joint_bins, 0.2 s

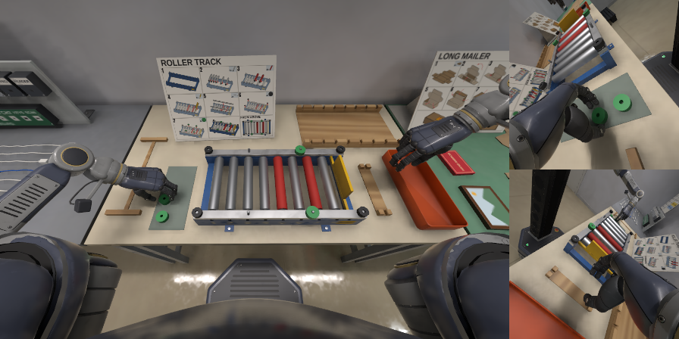R joints 75 85 -75 66 116 -112 -100, 396 -431 153, 0 0 -100, -18 98 0, 40, tips 14 19 124, 23 74 125, 6 74 126, -10 40 66, -21 39 60. L joints 91 75 -98 101 109 -73 -75, 351 302 30, 0 0 -100, -18 98 0, 42, tips 15 -18 124, 24 -75 125, 6 -75 125, -10 -40 66, -21 -39 59. Torso joints 513. Base. Head 0 56. Camera 103 0 562, 56 0 -83, 0 -100 0

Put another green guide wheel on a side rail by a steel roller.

128 128 128 128 128 128 128 107 128 128 128 128 128 128 128 128 128 128 128 128 128 128 128 128 124 125 126 124 130 126 89 128 127 128 128 131 128 128 131 128 128 128 128 128 128 128 128 128 128 128 128 128
